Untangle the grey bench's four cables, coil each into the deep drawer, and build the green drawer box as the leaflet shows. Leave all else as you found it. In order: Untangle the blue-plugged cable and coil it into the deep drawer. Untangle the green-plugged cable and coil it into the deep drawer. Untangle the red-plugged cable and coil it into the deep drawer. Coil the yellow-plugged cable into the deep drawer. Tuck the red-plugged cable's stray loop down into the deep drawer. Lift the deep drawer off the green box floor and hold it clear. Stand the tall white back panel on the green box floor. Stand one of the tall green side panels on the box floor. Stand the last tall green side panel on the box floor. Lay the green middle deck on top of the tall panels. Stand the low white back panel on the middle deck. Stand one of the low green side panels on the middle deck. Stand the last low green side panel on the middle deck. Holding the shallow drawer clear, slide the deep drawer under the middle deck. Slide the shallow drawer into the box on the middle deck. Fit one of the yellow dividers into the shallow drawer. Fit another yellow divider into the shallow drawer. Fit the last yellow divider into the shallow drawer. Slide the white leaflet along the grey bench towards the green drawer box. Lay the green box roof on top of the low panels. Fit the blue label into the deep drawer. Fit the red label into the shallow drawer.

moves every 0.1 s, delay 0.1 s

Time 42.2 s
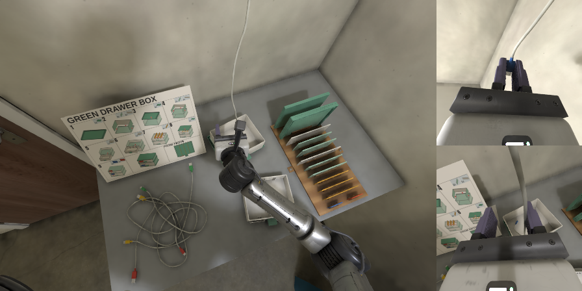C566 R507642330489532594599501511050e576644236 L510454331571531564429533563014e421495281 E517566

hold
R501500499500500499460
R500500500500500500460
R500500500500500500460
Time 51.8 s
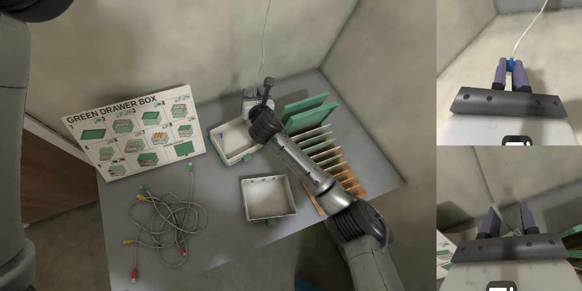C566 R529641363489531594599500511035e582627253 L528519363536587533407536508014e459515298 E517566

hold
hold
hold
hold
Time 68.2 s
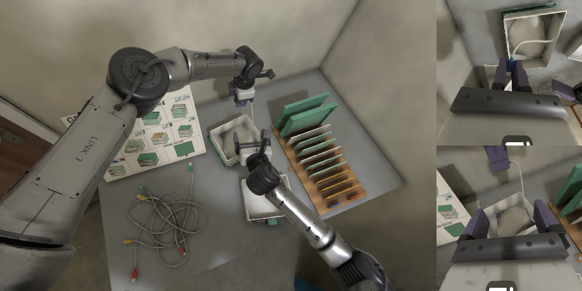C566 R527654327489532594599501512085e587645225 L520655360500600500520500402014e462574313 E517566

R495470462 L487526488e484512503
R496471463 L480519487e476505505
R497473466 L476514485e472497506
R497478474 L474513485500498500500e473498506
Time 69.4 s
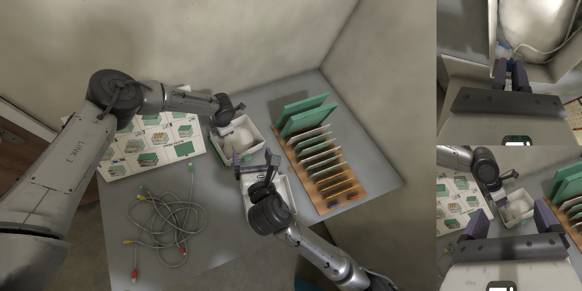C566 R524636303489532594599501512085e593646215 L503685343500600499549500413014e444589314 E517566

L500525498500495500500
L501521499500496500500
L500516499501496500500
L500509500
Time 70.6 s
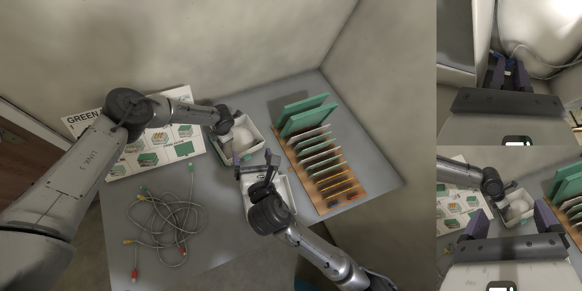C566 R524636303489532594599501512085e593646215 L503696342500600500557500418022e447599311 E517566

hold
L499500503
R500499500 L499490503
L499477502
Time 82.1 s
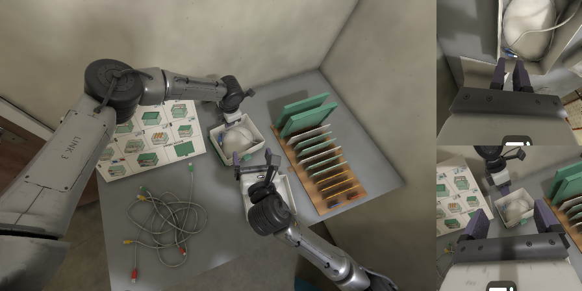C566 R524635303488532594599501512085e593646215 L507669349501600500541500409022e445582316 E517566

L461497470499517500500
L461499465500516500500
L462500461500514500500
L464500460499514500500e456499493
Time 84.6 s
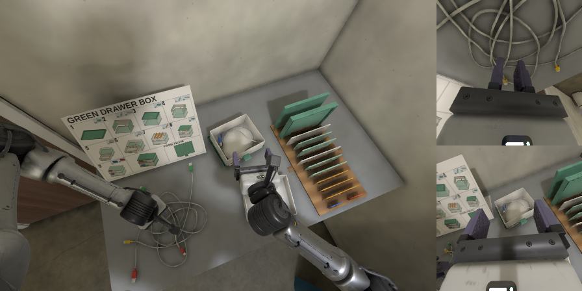C566 R524636303489532594599501512085e593646215 L446688266500600500434500425022e381601292 E517566

L499517502
L499521502500501499500
L499521502500501499500
L499518501
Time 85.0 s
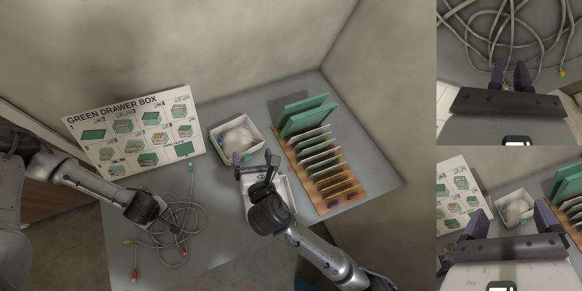C566 R524636303489532594599501512085e593646215 L446694266500600500433500426022e382604291 E517566

L500513500
L500507500
hold
hold
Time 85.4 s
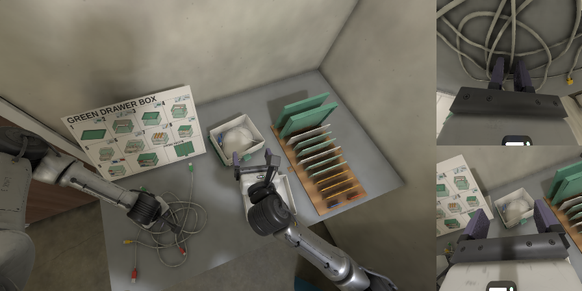C566 R524636303489532594599501512085e593646215 L446700267501600500433500426022e384607291 E517566

L500500500500500500478
hold
hold
hold
hold
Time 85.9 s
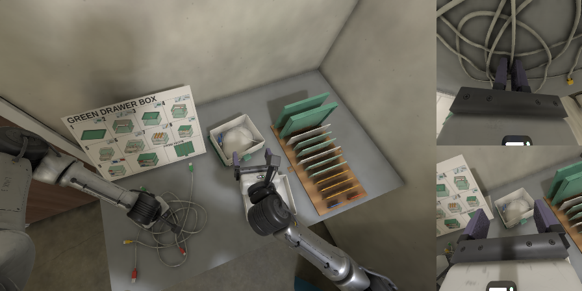C566 R524636303489532594599501512085e593646215 L446700267501600500433500426008e384607291 E517566

hold
hold
hold
L509498494500499500500
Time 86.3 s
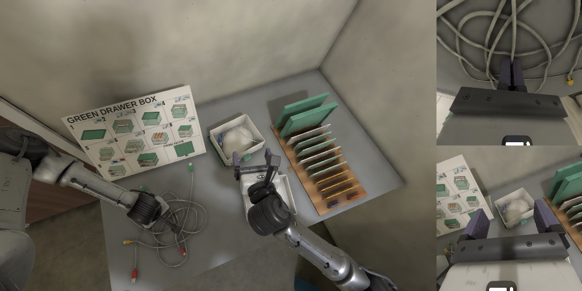C566 R524636303489532594599501512085e593646215 L446700267501600500433500426003e384607291 E517566

L518497487500498500500
L524496483500497500500
L525496483500497500500
L525495483500497500500e524517504
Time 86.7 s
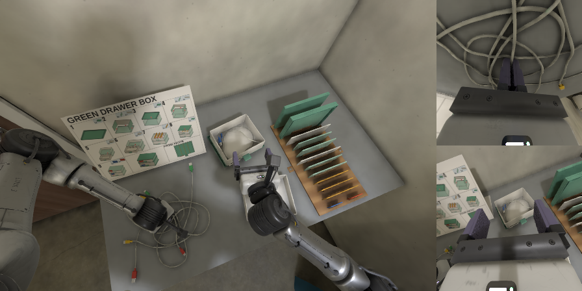C566 R524636303489532594599501512085e593646215 L452699262500600500435500424003e389611292 E517566

L525495483e525516505
L525493484e526515504
L525490486500501500500
L523485494500506500500
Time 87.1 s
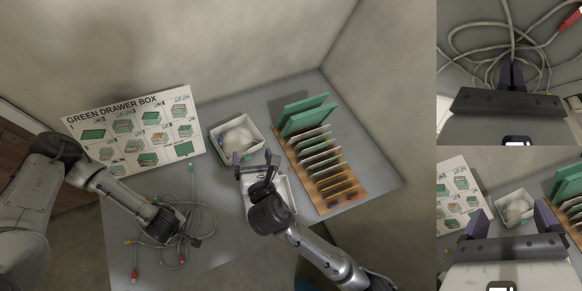C566 R524635303489532594599501512085e593646215 L463696255500600500437500423003e399618294 E517566

L520479502500512500500
L518476507500516500500
L516476509500518500500
L515477511500518500500
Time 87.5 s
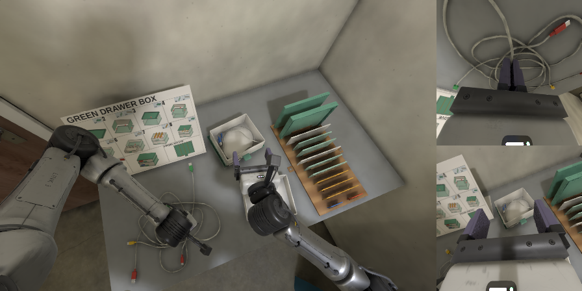C566 R524635303489532594599501512085e593646215 L473688254500600500425500433003e409617299 E517566

L513480514500518500500
L512483516500518500500
L510486518500518500500
L509488521500517500500
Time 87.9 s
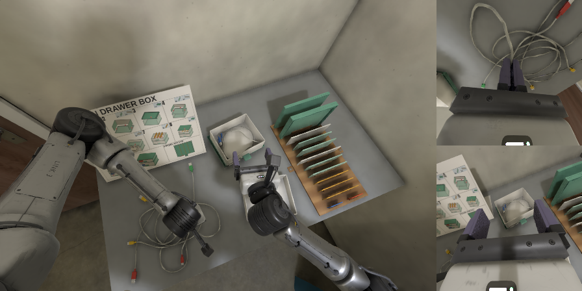C566 R524635303489532594599501512085e593646215 L479679260500600500410500457003e416607306 E517566

L507489522500517500500
L507490522500517500500
L506492520500516500500e507476509
L505494516500512500500
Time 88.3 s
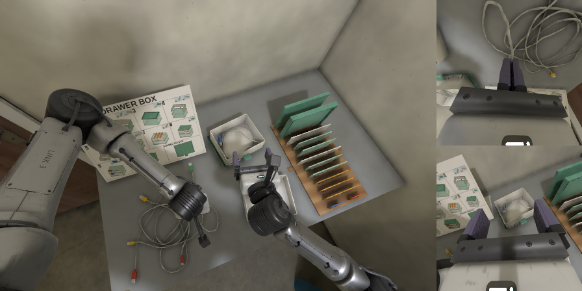C566 R524635303489532594599501512085e593646215 L482674270500600500402500482003e418597311 E517566

L503495511500508500500
L501497505500504500500
hold
hold
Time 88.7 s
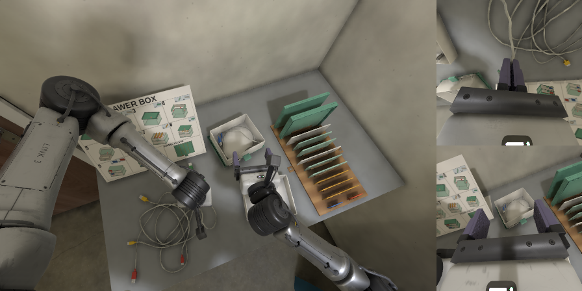C566 R524636303489532594599501512085e593646215 L483672275500600500400500495003e420591313 E517566

hold
L501511500500501500500
L502521499500503500500
L503527496500503500500
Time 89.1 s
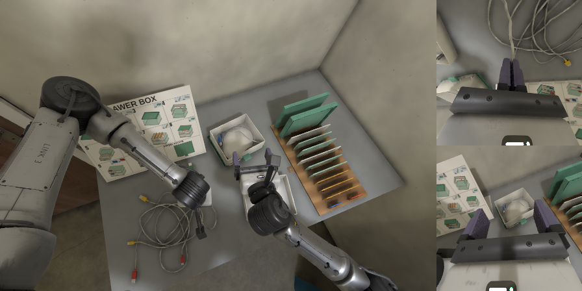C566 R524636303489532594599501512085e593646215 L484674275500600500400500496003e420592312 E517566

L503528493500502500500
L503528489500502500500
L503526485500502500500
L504525483
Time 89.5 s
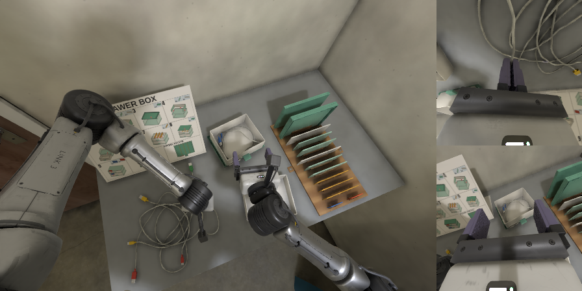C566 R524636303489532594599501512085e593646215 L485686272500600500400500500003e424601310 E517566

L503524483500501500500
L502521486500502500500
L502516489501501500519
L502509494
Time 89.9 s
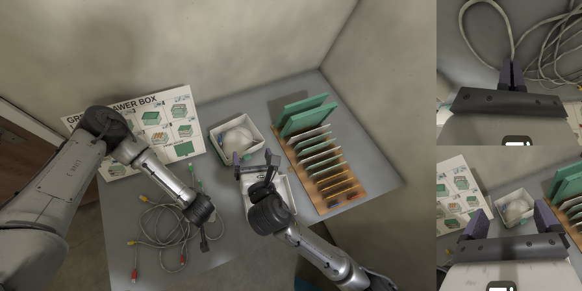C566 R524636303489532594599501512085e593646215 L486696265499600500400499502003e429610307 E517566

L501503498500500499500
hold
hold
hold
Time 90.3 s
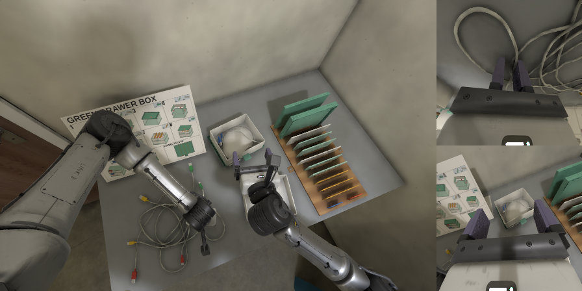C566 R524636303489532594599501512085e593646215 L487699263500600500400500502022e429613305 E517566

hold
hold
L499488501
L499477503500500500510
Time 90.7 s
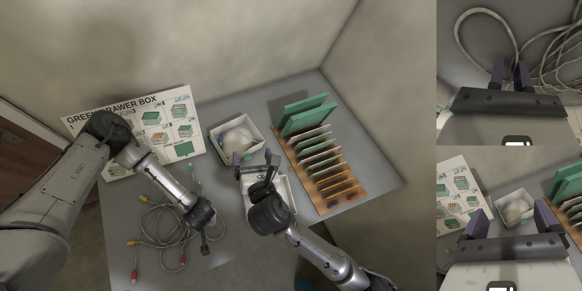C566 R524636303489532594599501512085e593646215 L487699263500600500400500502022e429613306 E517566

L500475516
L500479530500499501500
L499488542
L499497548500499500500
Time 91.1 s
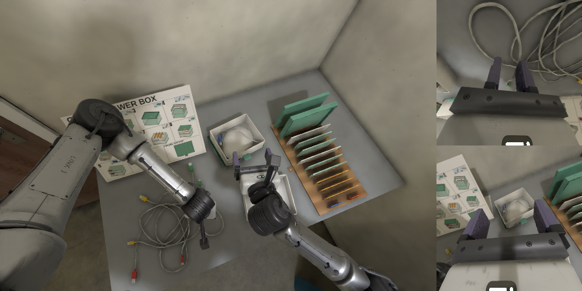C566 R524636303489532594599501512085e593646215 L486689270500600500400500502032e426604309 E517566

L500501548500499500500
L500501545500498500500e495483505
L499501535
L499501525
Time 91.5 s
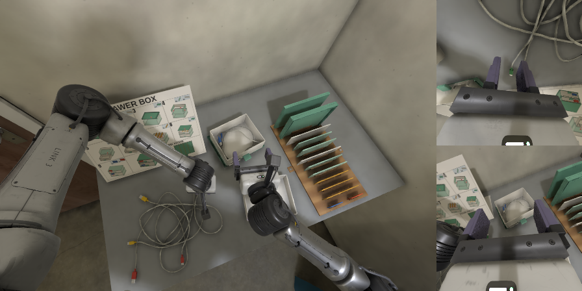C566 R524636303489532594599501512085e593646215 L486688290500600500400500500032e423596312 E517566

L500501512
hold
hold
hold
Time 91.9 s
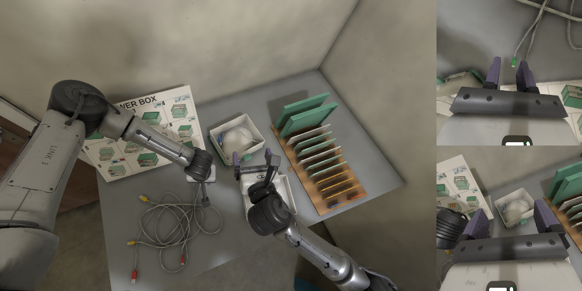C566 R524636303489532594599501512085e593646215 L486689297500600500400500499032e422594312 E517566

hold
L500500500
L499500502500499500500
L496501505500496500500
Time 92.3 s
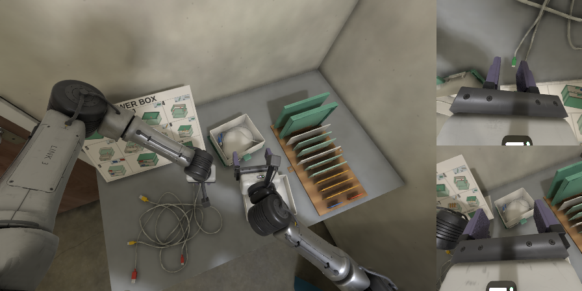C566 R524636303489532594599501512085e593646215 L486689297500600500400500499032e422594312 E517566

L494502508500494500500
L493503509500494500500
L493502509500494500500
L494502508500494500500
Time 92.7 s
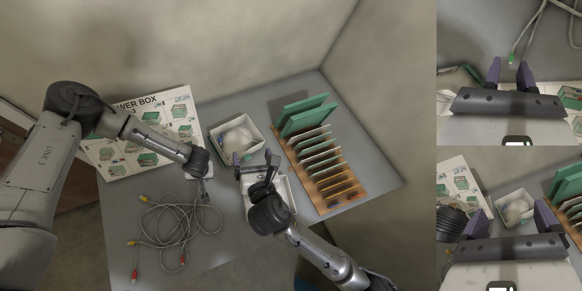C566 R524636303489532594599501512085e593646215 L483690300500600500400500491032e420594312 E517566

L496502506500496500500
L498501503500498500500
hold
hold
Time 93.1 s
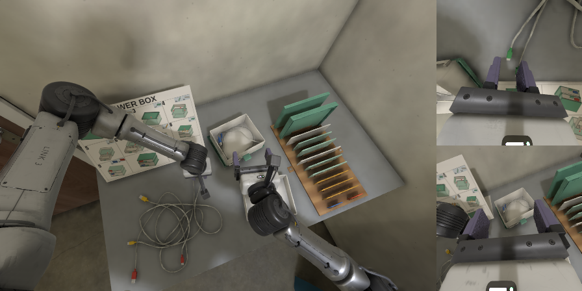C566 R524636303489532594599501512085e593646215 L482690303500600500401500485032e418594311 E517566

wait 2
L500508500500501500493
L500516499
L500520499500501500500
L500520499500501499500
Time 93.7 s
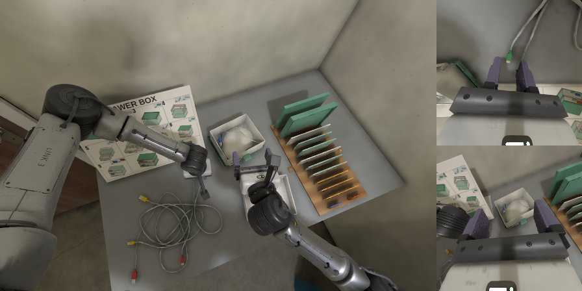C566 R524636303489532594599501512085e593646215 L482694302500600500401500486027e419597311 E517566

L500517500
L500512500
L500506500
hold
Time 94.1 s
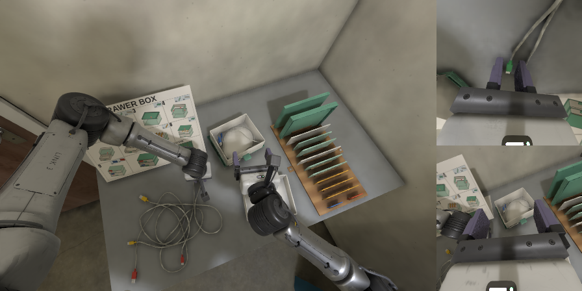C566 R524636303489532594599501512085e593646215 L482701302500600500401500487025e420601310 E517566

hold
L500500500500500500475
hold
hold
hold
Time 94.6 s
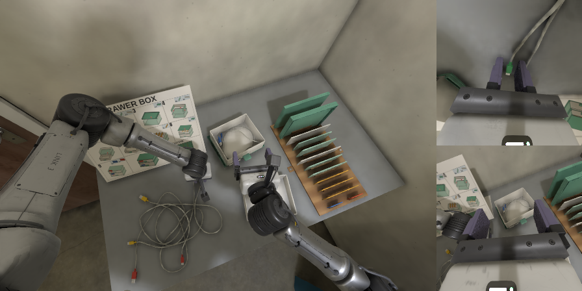C566 R524636303489532594599501512085e593646215 L482701302501600500401500487021e420602309 E517566

hold
hold
hold
hold
L500487500
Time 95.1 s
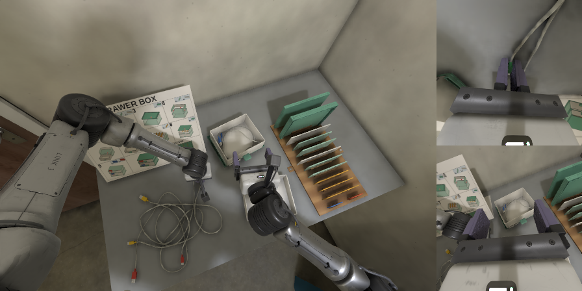C566 R524636303489532594599501512085e593646215 L482701302501600500401500487010e420602309 E517566

L500473500
L500460500500501500500e490473507
L500452499500502499500e488468507
L500448496499502497500e483466505
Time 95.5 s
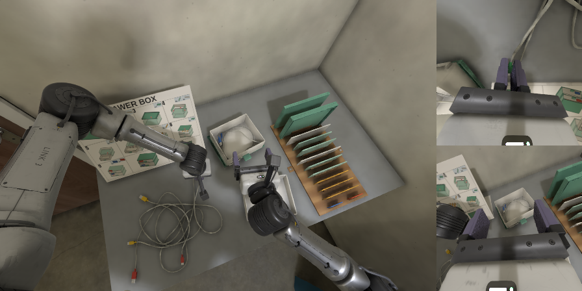C566 R524636303488532594599501512085e593646215 L482688302501600500401501488010e417595311 E517566

L499447494498503495500
L499446493498504494500
L500446492498505493500
L500447491498505493500
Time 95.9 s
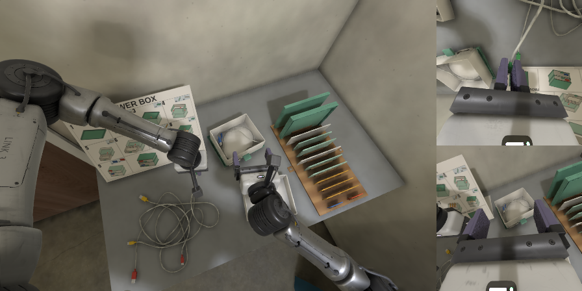C566 R524635303488532594599501512085e593646215 L482664299509600498401509493010e408580312 E517566

L500447491498505493500
Re500500499 L501446493499505493500e480469493
L501446494499505493500e481469491
Re499500500 L502446496500506493500e481472490
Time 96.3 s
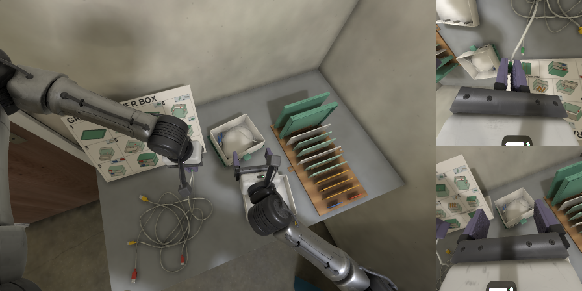C566 R524636303488532594599501512085e593646215 L482641296519598496402519501010e399567309 E517566

L503446497501506492500e482474489
L505445500503506492500
L505447502504506492500
L506446505505507491500
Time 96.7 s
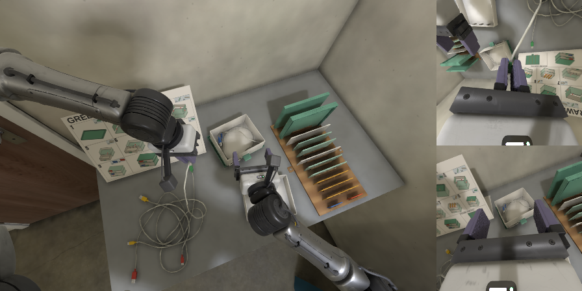C566 R524636303488532594599501512085e593646214 L483617295530595497405530510010e391556305 E517566

L508447507507507491500
L509446508508507491500e490478489
L509447509508507491500
L508446510508507491500
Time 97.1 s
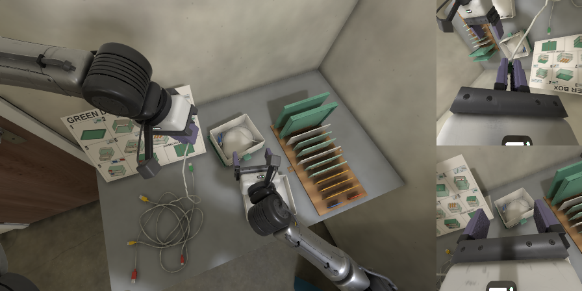C566 R524636303488532594599501512085e593646215 L487593298543590503412541524010e386547300 E517566

L509446509507507491500
L509446509508507491500e497486493
L509447509508507491500e498484493
L508448508508507491500
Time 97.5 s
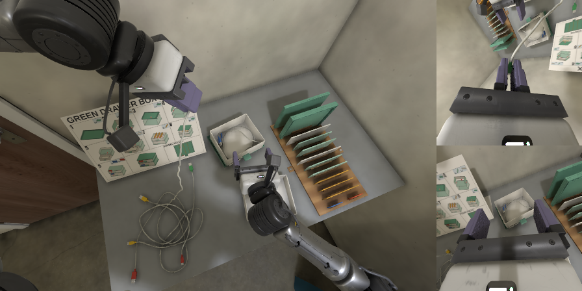C566 R524635303489532594599501512085e593646215 L490569302555583508421548538010e384540296 E517566

L508451507507506491500
L506462506505505493500
L504474504504504495500
L502487502
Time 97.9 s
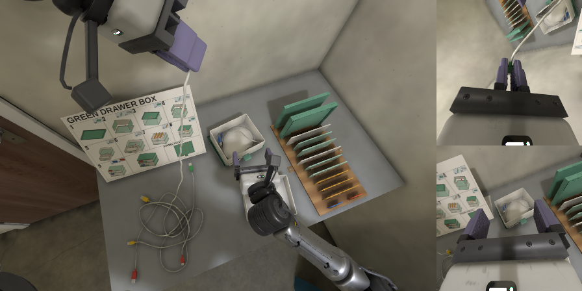C566 R524636303489532594599501512085e593646215 L493550305565576510431552550010e384536295 E517566

L501496501
hold
hold
hold
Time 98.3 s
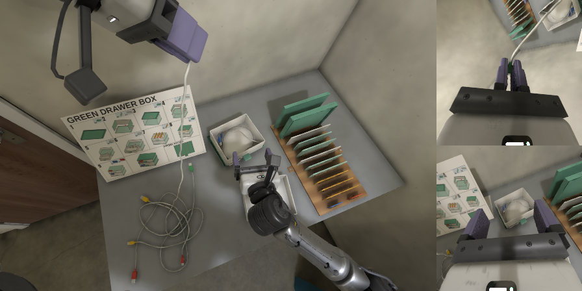C566 R524636303489532594599501512085e593646215 L493548305566574510432553551010e385536295 E517566

hold
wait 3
L503489503503500497500e499494497
L506477507505499494500
L509466510507499492500
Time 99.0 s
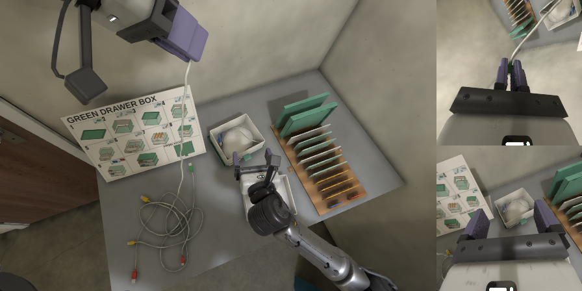C566 R524636303489532594599501512085e593646215 L494546306567573512433553552010e384535295 E517566

L512460512509499490500
L512456513510498488500e507489499
L512455514509498488500e507488498
L512454513510499488500e509489500
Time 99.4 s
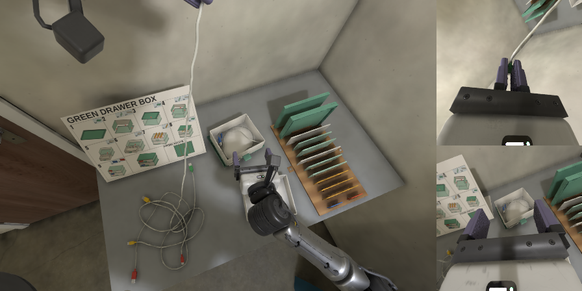C566 R524636303489532594599501512085e593646215 L498530311576561521440556557010e387531294 E517566

L512454513510499488500e509490501
L511455513510498488500e510490501
L511455513510498488500e511490501
L511455513510498488500e513490501
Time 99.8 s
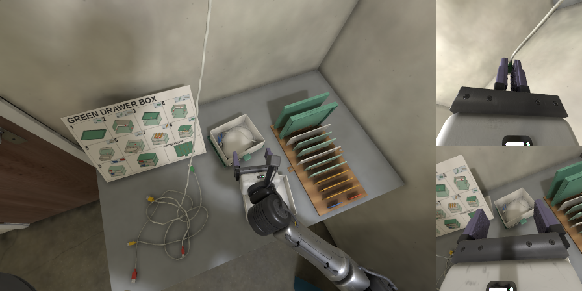C566 R524636303489532594599501512085e593646214 L504510317585543531448556565010e391526295 E517566

L512454513510499488500e514490501
L511456512509499488500e514491502
L509459512509498489500e514491502
L508468509507498492500e511493501
